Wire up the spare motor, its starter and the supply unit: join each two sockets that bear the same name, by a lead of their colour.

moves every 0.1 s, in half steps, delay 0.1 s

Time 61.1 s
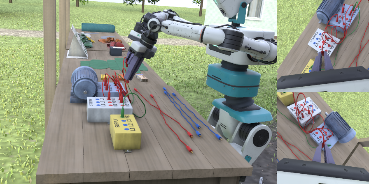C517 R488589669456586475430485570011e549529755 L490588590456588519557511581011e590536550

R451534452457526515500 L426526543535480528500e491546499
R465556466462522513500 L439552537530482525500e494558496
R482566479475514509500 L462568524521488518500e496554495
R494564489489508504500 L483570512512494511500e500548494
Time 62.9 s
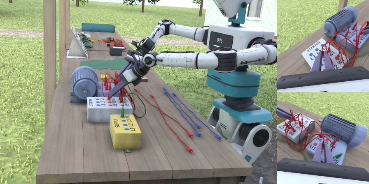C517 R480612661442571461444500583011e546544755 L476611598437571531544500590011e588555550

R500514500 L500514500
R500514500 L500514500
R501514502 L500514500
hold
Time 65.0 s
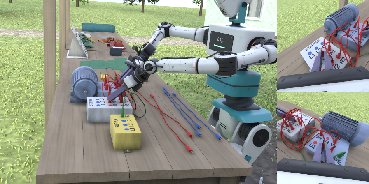C517 R480617661441570460444500583012e545547755 L476616598435570531544500590011e589558550

hold
hold
hold
hold
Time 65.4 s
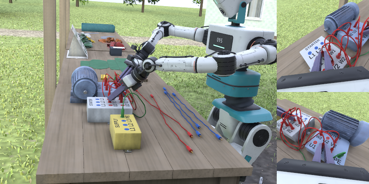C517 R480617661442572461444500583011e545546754 L476616598437571531544500590011e588558550

hold
hold
hold
hold
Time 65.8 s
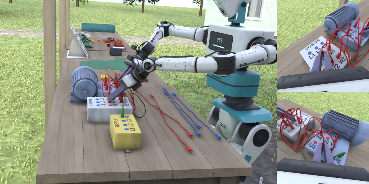C517 R480617661442572461444500583011e545546754 L476616598437571531544500590011e588557551

hold
hold
hold
R501494502501500502511 L502496499500500500511
R501496502 L502498499
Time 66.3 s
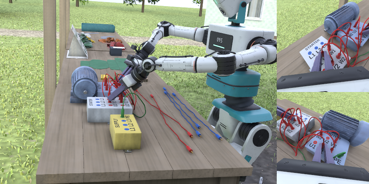C517 R480617661442572461444500583011e545546754 L476616598437571531544499590011e588557551

R499498503
L502500499
R501498502
R503498501 L504500499
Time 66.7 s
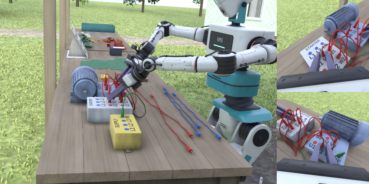C517 R480616661442571461444499583022e545546754 L476616598437571531544500590022e588557551

R508486506 L514484493e513482483
R517476511e512484515 L528466488
R524466515 L539452484498502501500
R528462518 L544444480495504498500
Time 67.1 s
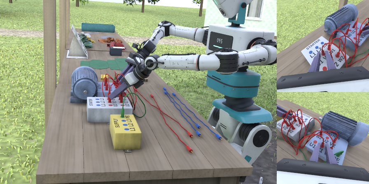C517 R483613663441571461444499583022e548544758 L480611597437571531544500590022e592552545

R531456521509494497500 L547432477487508488500
R531450523519488493500 L551424477476514479500
R531448521532480489500 L562436476467518473500
R528450520544474486500 L570456477464520470500e496436514
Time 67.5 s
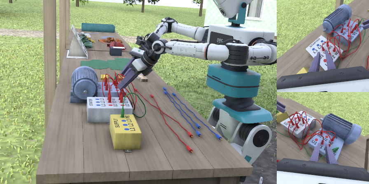C517 R489603667446577465439494579022e551537760 L491596591446580525550507586022e595541543

R528454520548470485500 L576480475463520468500e497444516
R530464525549468483500 L580498476463520468500e498460513
R532480535549468483500 L581512478463520468500e496470514
R532494542550470484500 L579518478464522470500e491470518
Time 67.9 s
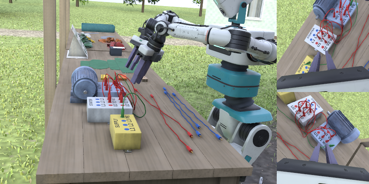C517 R497593674464592487419476554022e548527752 L510593585470595505567517573022e595531545

R529510545550470484500 L580522480464522470500
R527520546550470484500 L579522478464520470500
R526526544548470485500 L579522478464518470500
R525528542548470485500 L579522478464518470500
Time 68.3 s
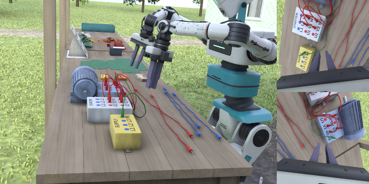C517 R502596682474596512408472528022e545523744 L525597581488598485579519558022e594527548

R523530541550470484500 L579520478464520470500
R520534539550468484500e480498443 L577522479464520470500
R520538538548468485500e481500441 L577524479464520470500
R519542536548470485500 L578526481464520470500
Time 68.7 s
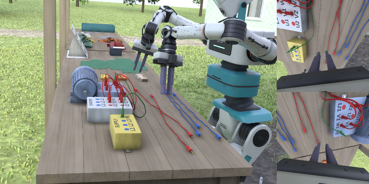C517 R508604692479587544402481492022e540523732 L544602576505589456591514538022e591526552

R516546533548470485500 L576534480464518470500e476498534
R512550528544472486500 L571544479465518472500e470496547
R510550522533480491500 L561550480470516477500e472506540
R507548514521488493500 L547556483481510483500e475524526
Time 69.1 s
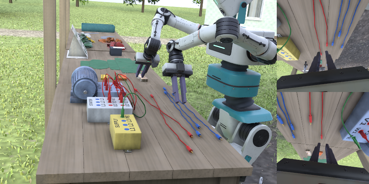C517 R511613698477574564405495470022e536528719 L558610572513575435597504524022e585526560

R501544508509494497500 L528558488490504491500
R499538504 L512552492496502495500
R499528503 L505540496
R501518502 L502528499
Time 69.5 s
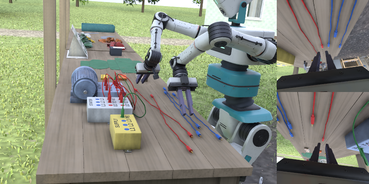C517 R511622700476570568406500467022e535533716 L563621569515569429598499520022e582533563

R500508500 L500514500
hold
hold
R492520520500498500500 L498520484501500502500
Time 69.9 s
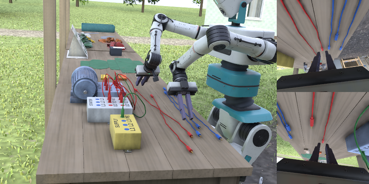C517 R511624700476570567406500467022e534534715 L563624569515569429598499520022e582534563

R482542540502496499500 L500540464501498504500
R480550552e497538539 L504548452
R481544549e499540545 L510544450
R487534534e501530532 L509534465
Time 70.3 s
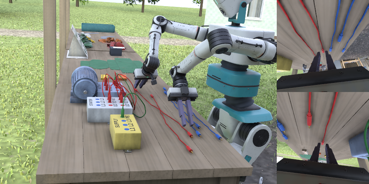C517 R508632708475569568406500465022e534541723 L564632561515570430598501522022e584538557

R495522515e500518513 L504522486
R499512503e500510506 L499510496
L500504500
hold
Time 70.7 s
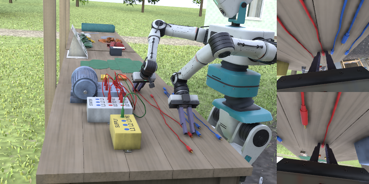C517 R507636711475569568406500465022e534544724 L565636558515570430598501521022e584540556

R500502500500500500478 L500502500502500499478
hold
L500502500500500500500
hold
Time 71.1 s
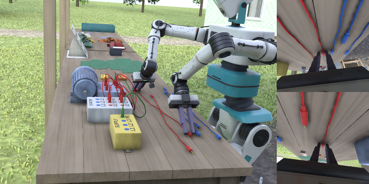C517 R507636711475569568406500465012e534544724 L565636558515570430598501521012e584540556

hold
L500502500
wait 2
R501486496 L498480505
R502468493498500501500 L497458510e504470501
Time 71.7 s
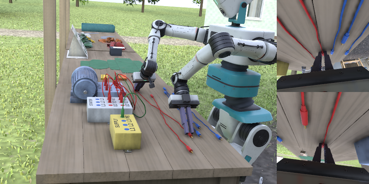C517 R507636711475569568406500465011e534543724 L565636558515570430598501521012e585539556

R503450490494502502500 L496440512503498503500e513452495
R504442488490508501500 L494430513509494507500
R505432483479514505500 L485418518516486516500
R503424478467522509500 L474410522523480524500
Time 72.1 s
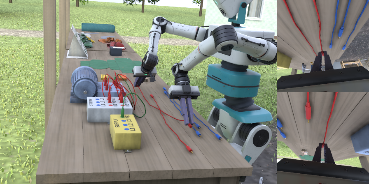C517 R507625709476573564405497468011e536536731 L563622561514574434597504524012e590528553

R498420471460528512500 L461410527529478528500
R493422462456530514500e528464556 L444416528532476531500
R488428453454530514500e527470546 L427430528533474533500
R482434445452530515500e523478536 L413442529534474535500
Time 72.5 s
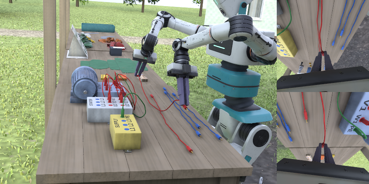C517 R506606700479589540402479496011e543528743 L551602567504590457587518546012e600520546

R476442438452532515500 L404456530534476535500
R470450432452532515500 L400468529534476535500e502504495
R466460429452530515500 L397476528534474535500e497510497
R463466426452530515500 L395476527534476535500e493512498
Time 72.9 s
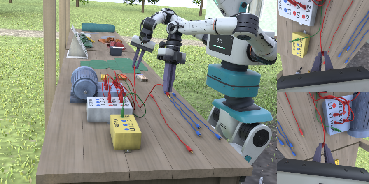C517 R501596688475596515407472524011e545526748 L533594573489597478573523564012e601521545

R462470424452530515500 L395476527534476535500e491516499
R462472424453530517500 L396478529534474535500e489520500
R462476424453530517500 L396478529534474535500e486522503
R462480422452530515500 L396480529534476535500
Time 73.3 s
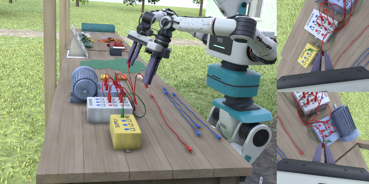C517 R493589672464593489419475554011e545528749 L510589579467594498553520582012e598525545

R462494422452530515500 L396488529534476537500
R463512426452530515500 L396502529532474535500
R468540439457528515500 L406530527531476534500
R476560456462522513500 L421556524527480529500e482548504
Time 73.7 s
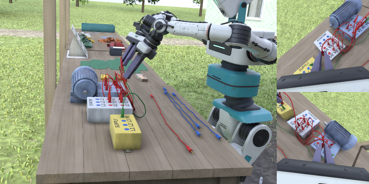C517 R483591654447578467439492579011e543534748 L485588586441580513530507595012e594533546

R490568472475514509500 L450572516518486521500e486542503
R499566490489506504500 L478576510510492511500
R501556497496502501500 L494570506504498505500
R500546500 L499558503
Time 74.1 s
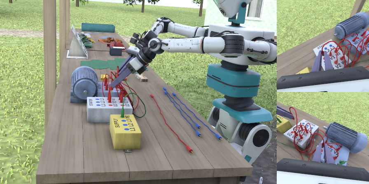C517 R482603650442572461444499583012e542543747 L478601588433572516523500597012e591542547

R498534501 L501542502
R501522502 L502530499500500500500
R501512502 L503516501
L500504500
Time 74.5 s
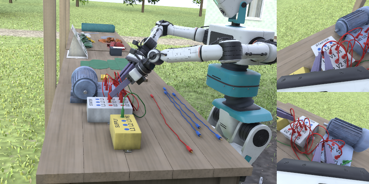C517 R482610650442572461444500583012e541545747 L478610588432572516523500597012e591545547

hold
hold
R502504499 L501504502501500502500
R502508499 L501506502502500506500
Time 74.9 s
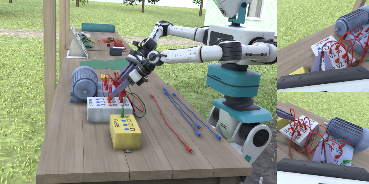C517 R482610651442572462444500583012e541545747 L478610588432572516523500597012e591545547

R502510499 L503510501
R500512500498500501500e500500500 L500510500
R500512500 L500512500
R500512500 L500514500
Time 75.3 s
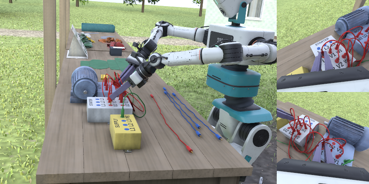C517 R482613651442571461445500583012e541546747 L478612588431570517523500597012e591547546

R500514500 L500516500
R500514500 L500514500
hold
R500510500501500497500 L500512500
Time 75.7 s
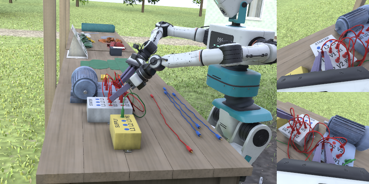C517 R482614650441571461445500583012e541547747 L478613588430569517523500597012e591548546

hold
R500506500
hold
R500508500 L500512500
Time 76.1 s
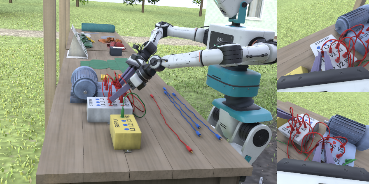C517 R482614650441571461445500583012e541547747 L478614588430570517523500597012e591548546

R502518499 L503522501e497502503
R503530501 L503532501e497508503
R504536501 L505538502e497512503
R504544501 L505548502
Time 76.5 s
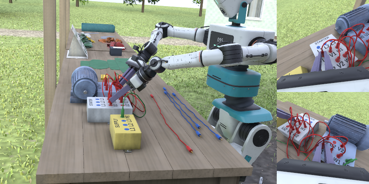C517 R482616650440569460445499583012e541549747 L478615588429568516523500597012e591548546

R507548502 L507554502
R510550503 L509556501
R510552503
R510548503 L509548501
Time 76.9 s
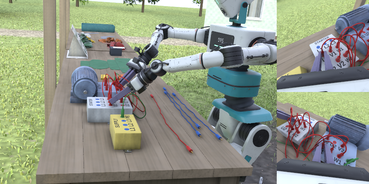C517 R482617650438567460445499583012e541551747 L478616588427566517523501597012e591550546

R507536502 L507536502
R505522502 L504522501
R503506501 L503508501
R501496502e498478494 L502496499
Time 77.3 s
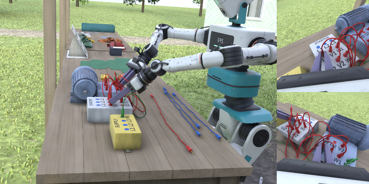C517 R482617650440569460444500583012e541550747 L478616588429568517523500597012e591549546

R500492500 L502494499
hold
hold
R500494500498500501511 L502496499500500500511
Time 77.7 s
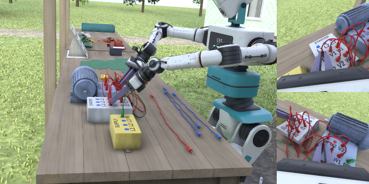C517 R482617650442572461444500583011e541547746 L478616588431570517523500597012e591549547

R500496500
R502498499 L502498499
R503502501 L503500501
R503506501 L502504499
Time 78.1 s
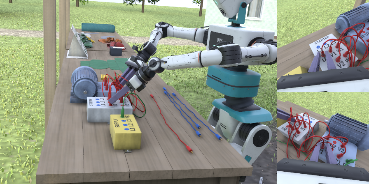C517 R482616650442571461444501583022e541548747 L478616588430570517523500597023e591548547

R503500501 L502500499
R508488506 L514484497
R517476511 L530466494
R523468517 L541452490e534464469
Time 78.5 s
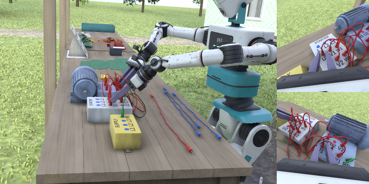C517 R485613652442571461444501583022e542547748 L483611587430570517523500597023e593546544

R528462520502500499500 L547444488497502497500
R531456521509496497500 L550434486489508487500
R533450522517490494500 L552428486479514478500
R531446521529482487500 L560436479471520472500
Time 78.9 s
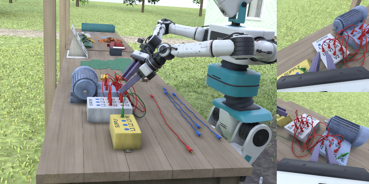C517 R491604656445575463442497581022e545541753 L492598584437577514528506596023e600535540

R529448522541476483500 L570454469467526467500
R536454517546472481500 L572478457468526463500
R543464519548472481500 L573496449466526463500e502466512
R550482521548472481500 L572510447466526463500
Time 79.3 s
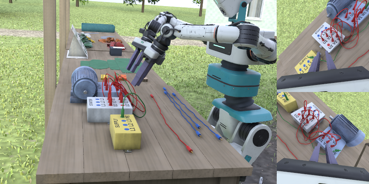C517 R498594661461590481426481564022e544529746 L507592576460591503549519585023e602527541

R557498522548472479500e488462443 L572516445466524463500
R556512520548472479500 L570522446466524463500
R555520519548472481500 L570522446465524466500
R555526519548472481500 L570524446465524466500
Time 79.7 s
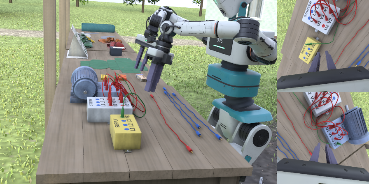C517 R511596665477597509411476539022e540523733 L523596564483597483569524569023e602524542

R553528517548472481500 L570524446466524465500e493488511
R551532518546472481500 L568522446466524465500
R550534516546472481500 L568522446466524465500
R548538517546474481500 L568524446466524465500
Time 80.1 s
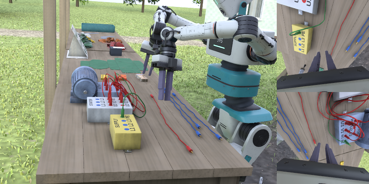C517 R522602669486591539402481510022e537524716 L538601552502592460585519548023e601522544

R543540514546474481500e501510406 L568528446466524465500
R539546514546472481500e509510399 L566536447466524465500
R533550514543474485500e508528408 L563544450467522467500e482512510
R524554513530482489500e501542438 L551552459474518475500e482518509
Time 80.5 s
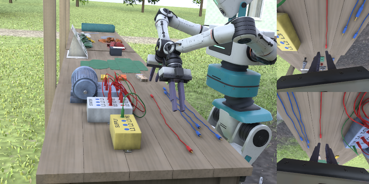C517 R532613672487573567401497484022e538528695 L553610539515574435596504527023e598524545

R514552510516490492500e499540462 L535556468483512483500
R506544506507496495500 L522556479490506491500e489542493
R501536504502498499500 L511550488e495548487
R501526502 L504538494e499536490
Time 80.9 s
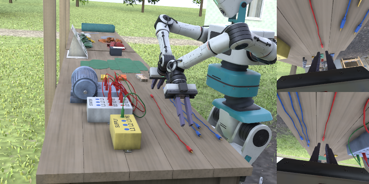C517 R533622673486569571402500480022e538535689 L557622534516569430597500522023e596532544

R501518502 L499526498
R499510503 L498514501
L500504500
hold
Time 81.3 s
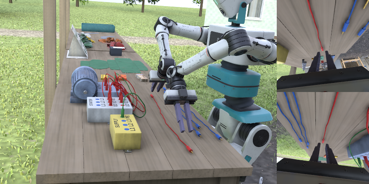C517 R533624674486570570402500480022e537537689 L557624534516569430597500522023e596535544

hold
R495520517 L499520479500498500500
R490540538 L500542460502496499500e513540478
R486548552 L507550447e525552468
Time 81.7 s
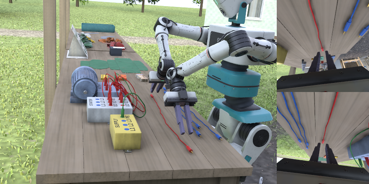C517 R532628678486570570402500481022e536539692 L557628530517570430597500524023e597539542

R488544551 L511544447e529548468
R493534534 L509534465
R496524514 L504522486
R499512504 L501510496
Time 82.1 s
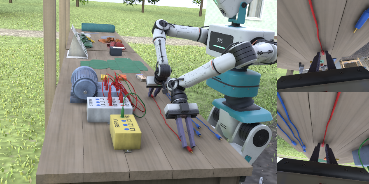C517 R530636685486570570402500481022e535542696 L559636522518570431597500524023e600546538

hold
R500502500500500500478 L500502500500500500478
hold
hold
hold
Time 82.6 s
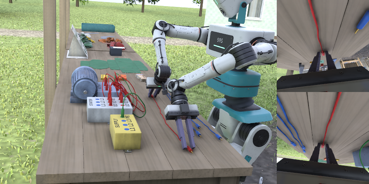C517 R530636685486570570402500481015e535542696 L559636522517570430597500524023e600546538

R498502501
hold
hold
hold
R499484496 L500482506
